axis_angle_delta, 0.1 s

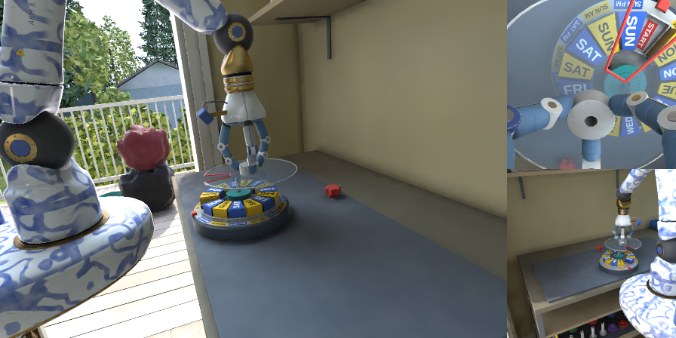R 398 -162 148, 1 -1 -100, 44 90 0, 36, tips 0 -26 145, 22 13 145, -22 13 145. Base. Camera 46 -650 318, 57 77 -29, 78 -62 -10

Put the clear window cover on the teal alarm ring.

position: -0.4 3.6 -0.3; rotation: 0.04 0.09 1.00 5.0; gripper: 2.1; thumb: 0.0 1.9 -0.8; index: -2.3 -1.4 -1.3; middle: 2.3 -1.4 -1.3
base: 0.0 0.0 0.0
